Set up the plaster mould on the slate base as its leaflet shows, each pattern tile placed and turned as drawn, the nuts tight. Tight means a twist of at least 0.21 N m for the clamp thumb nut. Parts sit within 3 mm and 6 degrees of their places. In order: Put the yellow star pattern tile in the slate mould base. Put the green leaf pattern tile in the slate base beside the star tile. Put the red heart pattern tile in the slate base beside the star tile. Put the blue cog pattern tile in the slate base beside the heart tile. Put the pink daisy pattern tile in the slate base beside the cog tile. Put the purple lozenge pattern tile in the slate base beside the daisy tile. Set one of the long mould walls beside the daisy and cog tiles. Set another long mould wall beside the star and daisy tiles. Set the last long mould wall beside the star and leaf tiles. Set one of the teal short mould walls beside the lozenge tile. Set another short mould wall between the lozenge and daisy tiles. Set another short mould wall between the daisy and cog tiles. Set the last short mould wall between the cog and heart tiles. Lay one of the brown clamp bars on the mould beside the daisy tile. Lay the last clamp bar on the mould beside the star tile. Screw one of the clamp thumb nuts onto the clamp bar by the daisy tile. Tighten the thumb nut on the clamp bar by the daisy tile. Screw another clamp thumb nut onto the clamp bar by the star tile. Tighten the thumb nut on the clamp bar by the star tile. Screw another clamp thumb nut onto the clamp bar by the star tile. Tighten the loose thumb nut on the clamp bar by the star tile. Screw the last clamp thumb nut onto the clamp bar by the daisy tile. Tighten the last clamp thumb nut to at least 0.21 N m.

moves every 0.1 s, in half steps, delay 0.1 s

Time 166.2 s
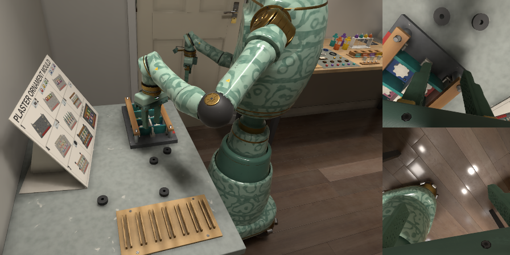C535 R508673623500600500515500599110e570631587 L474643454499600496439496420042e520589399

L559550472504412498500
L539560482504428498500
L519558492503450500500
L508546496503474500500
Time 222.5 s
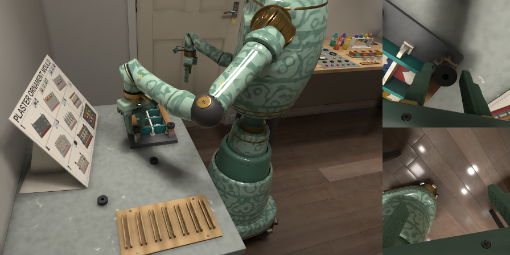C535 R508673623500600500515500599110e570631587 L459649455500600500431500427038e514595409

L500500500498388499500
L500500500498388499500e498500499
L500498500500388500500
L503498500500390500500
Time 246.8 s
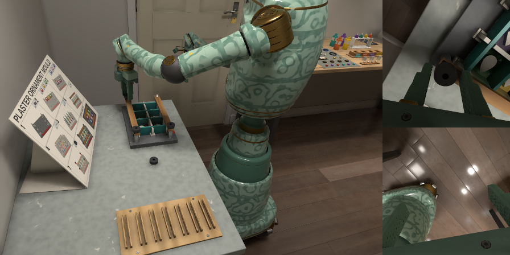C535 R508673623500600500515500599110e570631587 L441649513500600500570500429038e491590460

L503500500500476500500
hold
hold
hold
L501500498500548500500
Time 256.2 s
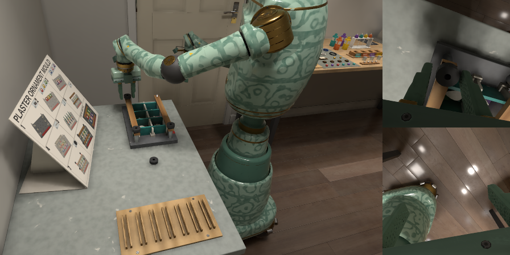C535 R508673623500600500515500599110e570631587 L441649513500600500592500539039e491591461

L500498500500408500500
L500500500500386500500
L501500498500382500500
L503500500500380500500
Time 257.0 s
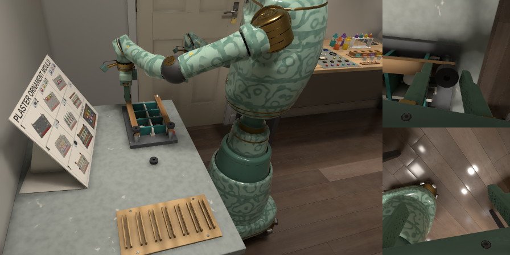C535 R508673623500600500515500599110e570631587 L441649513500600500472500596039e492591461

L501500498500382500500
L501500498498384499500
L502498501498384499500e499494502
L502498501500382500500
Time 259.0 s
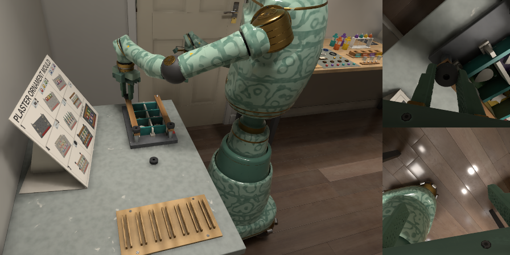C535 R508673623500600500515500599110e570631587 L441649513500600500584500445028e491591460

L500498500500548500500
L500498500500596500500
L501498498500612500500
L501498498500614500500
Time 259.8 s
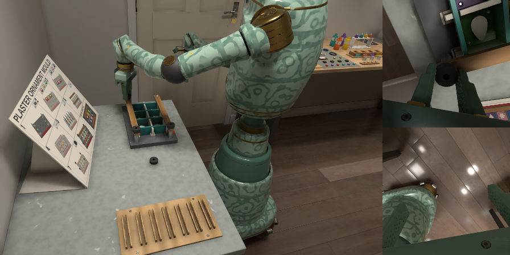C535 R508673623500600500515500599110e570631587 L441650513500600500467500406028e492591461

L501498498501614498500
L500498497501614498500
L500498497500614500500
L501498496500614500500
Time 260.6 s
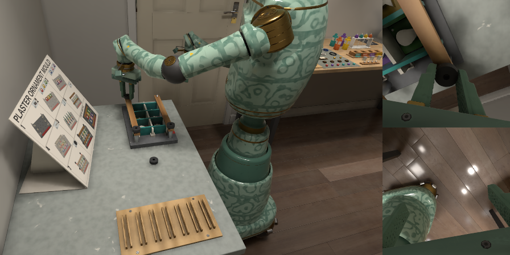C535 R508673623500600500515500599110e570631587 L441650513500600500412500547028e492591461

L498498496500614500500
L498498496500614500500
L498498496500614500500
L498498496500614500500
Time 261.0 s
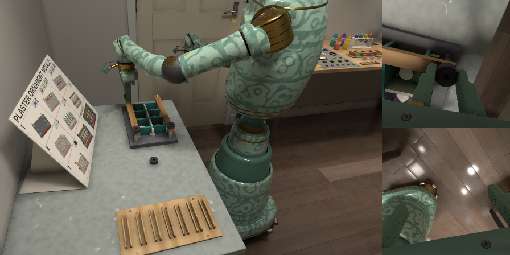C535 R508673623500600500515500599110e570631587 L441650513500600500479500598028e492591461

L498498499500614500500
L498498499500616500500
L498498499501614498500
L498498499501606498500
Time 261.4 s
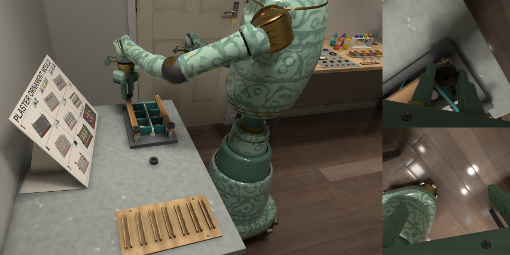C535 R508673623500600500515500599110e570631587 L441650513500600499561501580028e492591461

L498498499501580498500
L498498499503548500511
L498498499501520498500
L498498499500506500500
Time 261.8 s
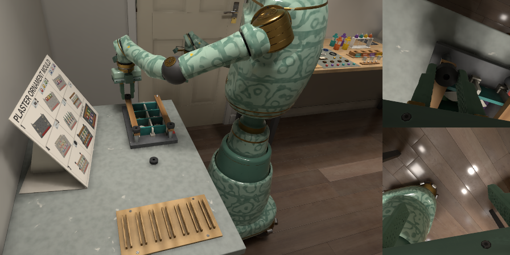C535 R508673623500600500515500599110e570631587 L441650513499600500592501540039e492591461

hold
L503500500500492500500
L503500500500450500500e497494498
L500498500500406500500
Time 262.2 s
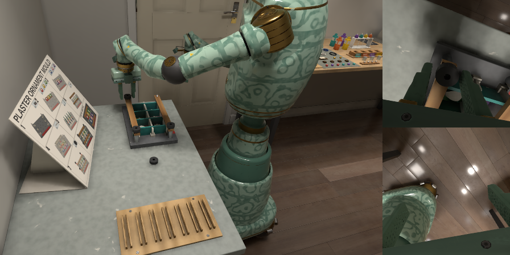C535 R508673623500600500515500599110e570631587 L441650513500600500589500545039e492591461

L500498500500386500500
L502500501500384500500
L502500501500384500500
L501498498500384500500
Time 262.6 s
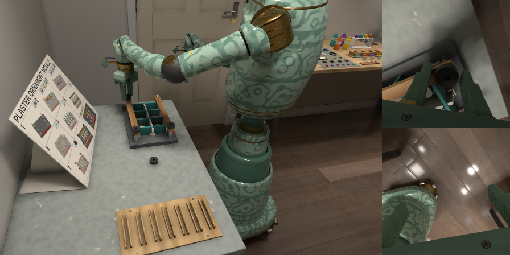C535 R508673623500600500515500599110e570631587 L441650513500600500526500597039e491590461

L501498498500384500500
L500498500500384500500
L500500500500384500500
L500500500498382499500
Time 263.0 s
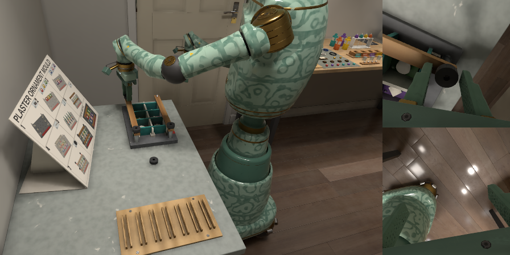C535 R508673623500600500515500599110e570631587 L441650513500600500442500581039e492591461

L500498500498384499500
L502498501499382502500
L503500500499384502500
L501500498500384500500e497496498
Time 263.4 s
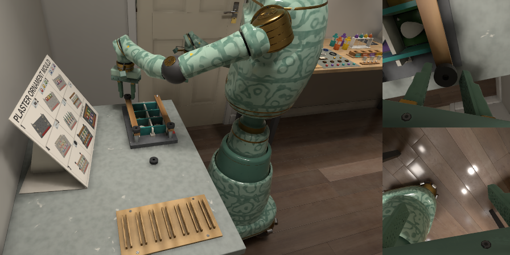C535 R508673623500600500515500599110e570631587 L441650513500600500400500507039e492591461

L500498500500382500500
L500498500500382500500
L502498501500384500500
L501500498500384500500
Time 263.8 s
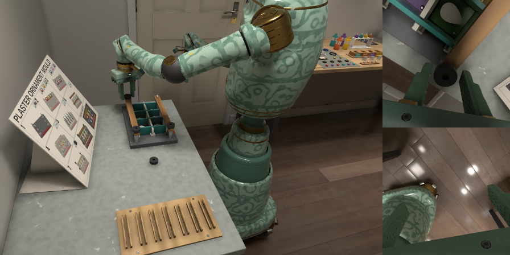C535 R508673623500600500515500599110e570631587 L441650513500600500432500427039e492591461

L501500498500382500500
L500498500500384500500
L500498500500384500500
L500498500500382500500
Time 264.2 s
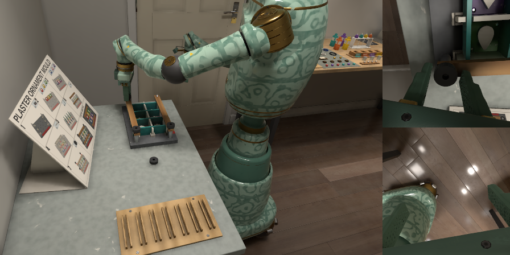C535 R508673623500600500515500599110e570631587 L441650513500600500512500401039e492591461

L501500498500384500500
L503500500500392500461
L502500501500432500500
L500498500500476500500
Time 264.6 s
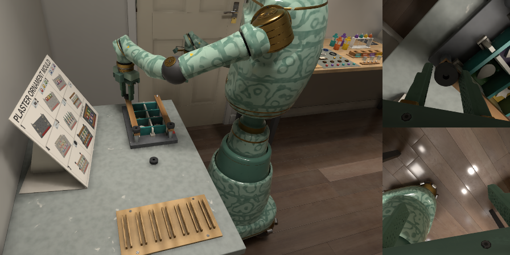C535 R508673623500600500515500599110e570631587 L441650513500600500581500441028e492591461

hold
hold
hold
L500498500500550500500e496494495
L500498500500598500500
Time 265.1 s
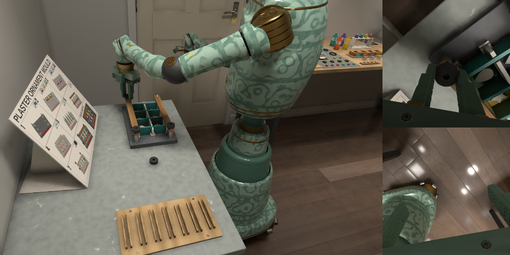C535 R508673623500600500515500599110e570631587 L441650513500600500583500445028e492591461

L500498500502616501500
L501498498502616501500
L501498498500618500500
L501498498501618498500
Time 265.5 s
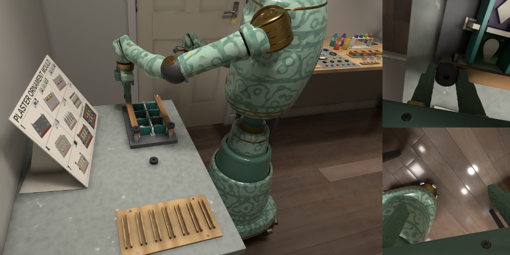C535 R508673623500600500515500599110e570631587 L441650513500600500519500402028e491591461

L501498498501616498500
L501498498501620498500
L501498498501616498500
L500498497501616498500
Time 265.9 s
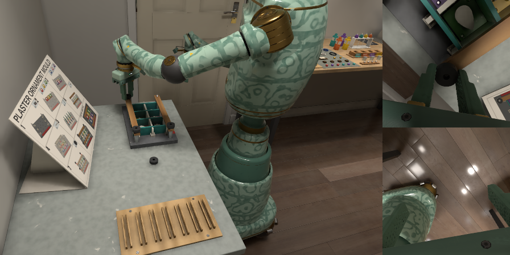C535 R508673623500600500515500599110e570631587 L441650513500600500435500424028e492591461

L500498497501616498500
L501498496501616498500
L501498496500618500500
L500498497500618500500
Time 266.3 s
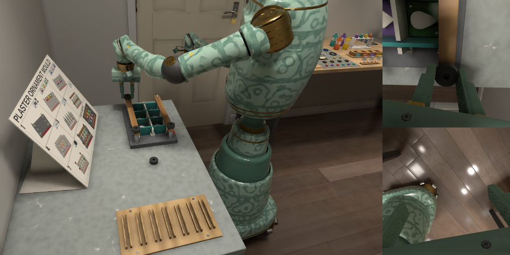C535 R508673623500600500515500599110e570631587 L441650513500600500400500502028e492591461

L498498496500618500500
L498498496500616500500
L498498496500616500500
L498498496500616500500
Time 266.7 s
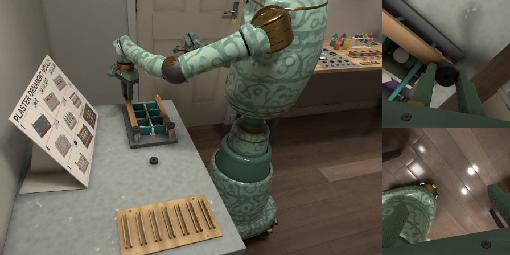C535 R508673623500600500515500599110e570631587 L441650513500600500438500579028e492591461

L498498496500618500500
L497498498502612501500
L497498498502596501500e496494495
L497498498502572501500
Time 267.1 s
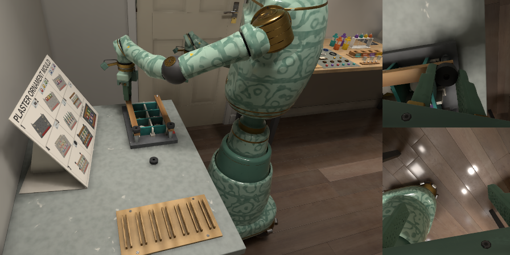C535 R508673623500600500515500599110e570631587 L441650513500600500520500598028e492591461

L498498499500540500500
L498498499500516500500
hold
hold
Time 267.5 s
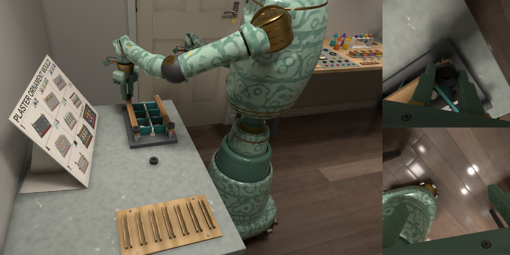C535 R508673623500600500515500599110e570631587 L441650513500600500551500586028e491591461

L498498499500502500512
hold
hold
hold
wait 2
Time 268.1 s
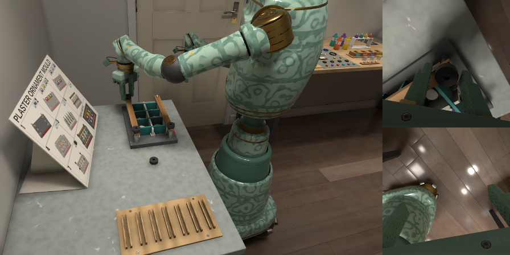C535 R508673623500600500515500599110e570631587 L441650513500600500551500586040e491590461

L503496500
L501482498
L503466492500498500500
L515454464500488500500
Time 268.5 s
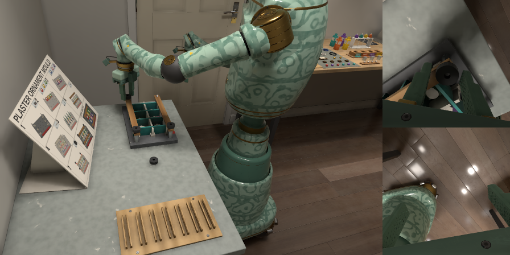C535 R508673623500600500515500599110e570631587 L441648513500600500551500586040e491590460

L531452430500474500500
L541468403500454500500
L548488391498438499500
L552498386500432497500
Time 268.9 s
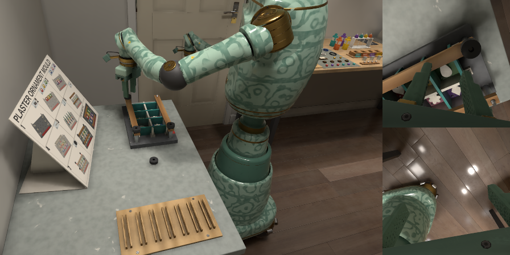C535 R508673623500600500515500599110e570631587 L447639500499600500534500594040e492589443

L552500386500430497500
L552500383500428497500
L552500383500428497500
L550500385500430497500
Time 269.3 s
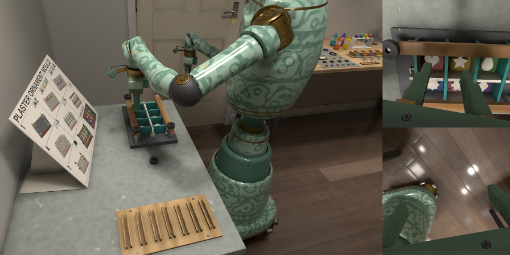C535 R508673623500600500515500599110e570631587 L458639475499600500483500599040e502587417

L550500385500430497500
L551504388500430497500
L549514389498430499500
L543540402498434499500
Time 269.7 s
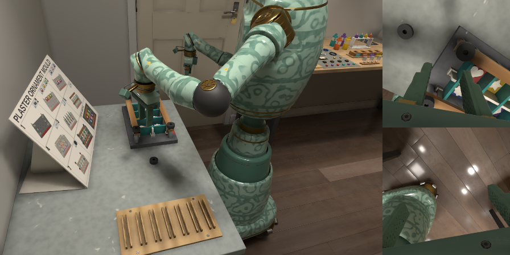C535 R508673623500600500515500599110e570631587 L469639451500600500436499577040e517580397

L535566421500442497500
L522574451498460499500
L510568477500478500500
L503550492500490500500
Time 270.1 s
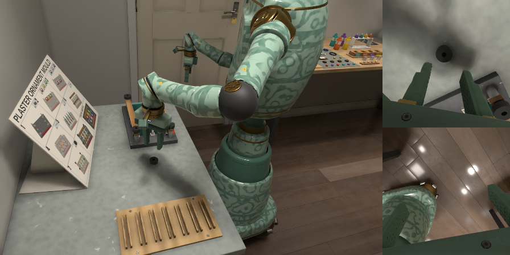C535 R508673623500600500515500599110e570631587 L476652434500600500410500544040e528576389

L501532498
L502514501
hold
hold
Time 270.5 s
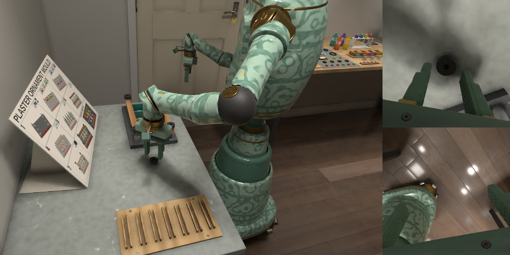C535 R508673623500600500515500599110e570631587 L476660433500600500408500540040e529579390

hold
L500506500
L500514500
L500522500
L500526503
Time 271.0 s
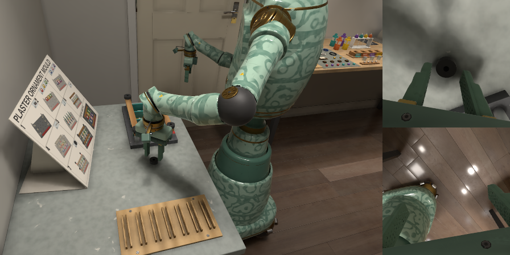C535 R508673623500600500515500599110e570631587 L476661433500600500408500540040e528580390

L500522503
L500514500
hold
L500500500500500500460
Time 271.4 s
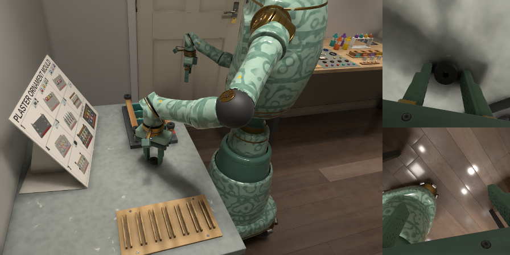C535 R508673623500600500515500599110e570631587 L476666433500600500408500540040e528583391

hold
hold
hold
L502496501
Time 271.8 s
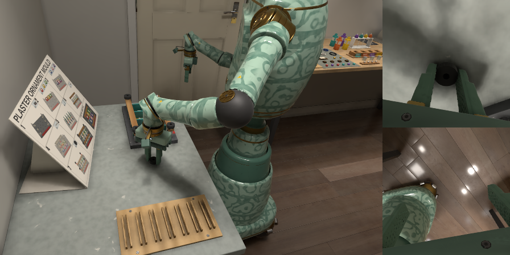C535 R508673623500600500515500599110e570631587 L476666433501600500408501540028e528583391

L502484501
L500464500500496500500
L499432504500480500500
L499408514500460500500
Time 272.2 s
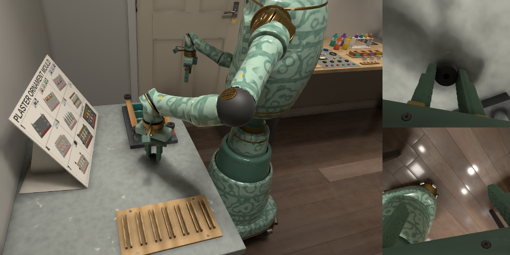C535 R508673623500600500515500599110e570631587 L476660434500600500407500537028e528581391

L498402536498436499500
L495412559500416497500
L494440581500408497500
L493468598500408500500
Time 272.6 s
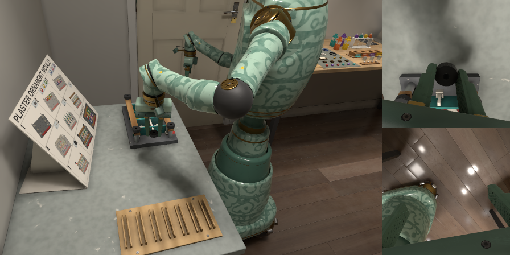C535 R508673623500600500515500599110e570631587 L475641443500600500401500486028e526575390

L492486610500406500500
L492496612500406500500
L491498611500406500500
L491498611500406500500
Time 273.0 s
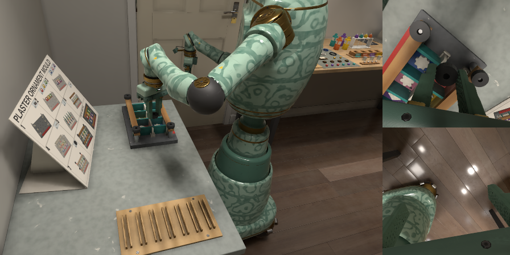C535 R508673623500600500515500599110e570631587 L473638466500600500434500425028e511581402

L492498612500406500500
L493500611500406500500
L493498611502404501500
L492498610502406501500
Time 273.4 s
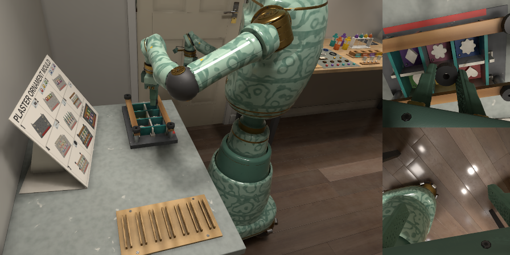C535 R508673623500600500515500599110e570631587 L471638491501600500499500400028e497583420

L491502607502414501500
L491506604502422501500
L493516588502444501500
L497526563502470501500e500520563
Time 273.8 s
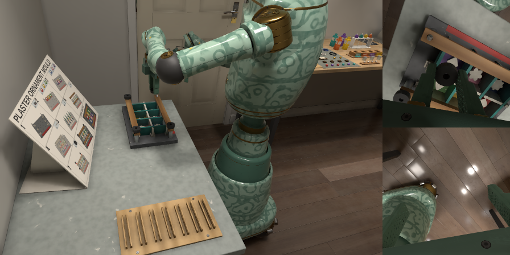C535 R508673623500600500515500599110e570631587 L469639514501600500556500417028e489582442

L499526534502488501500
L500522510
L500514500
hold
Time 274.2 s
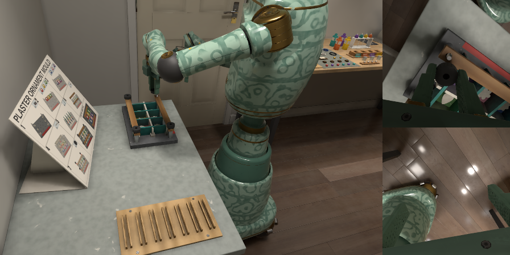C535 R508673623500600500515500599110e570631587 L469645520500600500563500422028e489585451

hold
hold
L509500504
L517502511
L517502511
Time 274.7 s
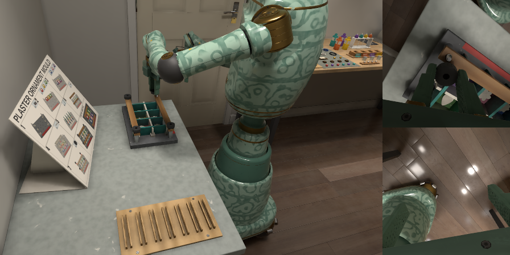C535 R508673623500600500515500599110e570631587 L469645520500600500563500422028e489586451

L510502507
L505504504500498500500
L503506500
L501508498500500500500
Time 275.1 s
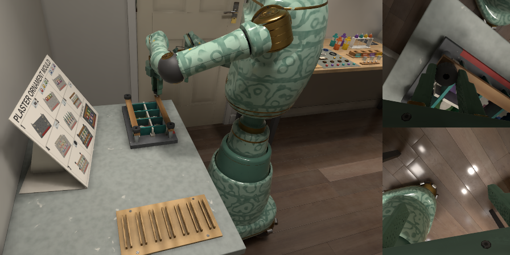C535 R508673623500600500515500599110e570631587 L471646522500600500563500423028e489586452

L500508500
L502508501
L502510501
hold
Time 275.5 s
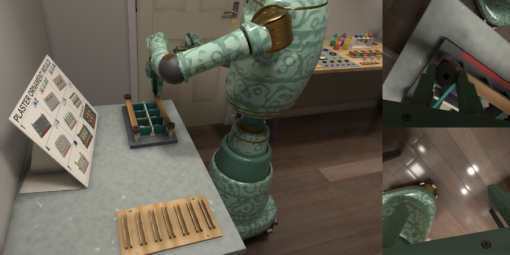C535 R508673623500600500515500599110e570631587 L472648522500600500563500423028e490587452

L500502497
hold
hold
L500502497500550500500
L500502497500600500500
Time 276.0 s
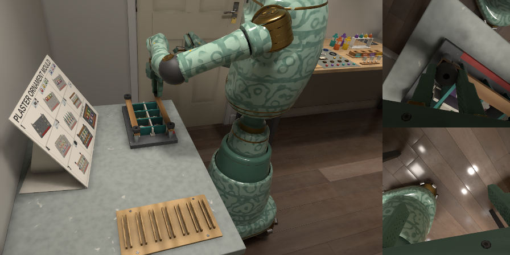C535 R508673623500600500515500599110e570631587 L472648522500600500560500420028e490587452

L500502497500618500500
L500502497500618500500
L500502497500618500500e507516500
L500502497500620500500
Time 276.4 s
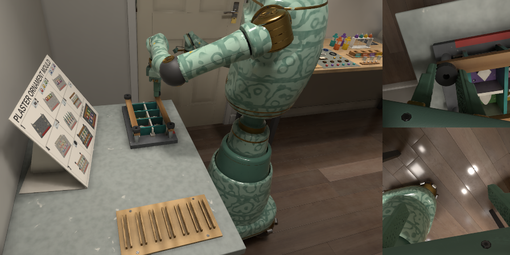C535 R508673623500600500515500599110e570631587 L472648522500600500478500402028e491589453

L500502497500622500500
L500502497501620498500
L500502497501620498500
L500502497501620498500
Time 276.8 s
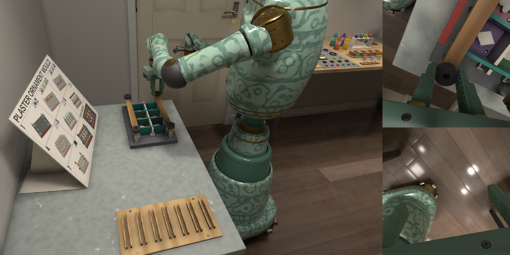C535 R508673623500600500515500599110e570631587 L472648522500600500410500456028e492591453

L500502497501620498500
L500502497501620498500
L500502497500620500500e509516502
L500502497500620500500
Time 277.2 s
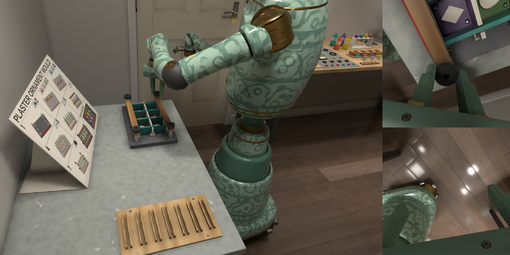C535 R508673623500600500515500599110e570631587 L472648522500600500410500543028e493593453

L500502497500620500500
L500502497500620500500
L500502497500620500500
L500502497501618498500
